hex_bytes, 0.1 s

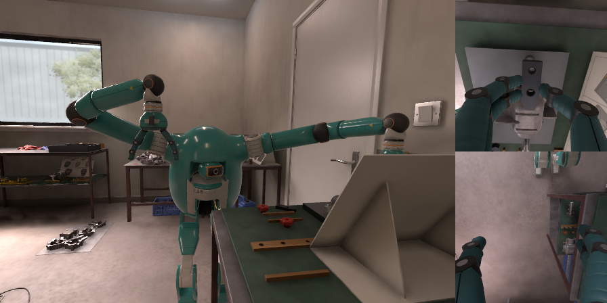R -249 95 725, 0 100 0, 99 0 15, 126, tips 0 -75 146, 12 74 147, -12 74 147. L 563 205 720, 0 100 -1, 16 -1 -99, 21, tips 0 19 145, 12 -19 146, -12 -19 146. Base. Camera 1178, 0 10 99, 100 -2 0

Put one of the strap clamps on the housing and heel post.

8008008008008008000008008008008008008008008008007FB7FE82E800800800F42800800800800800800800800800800800800
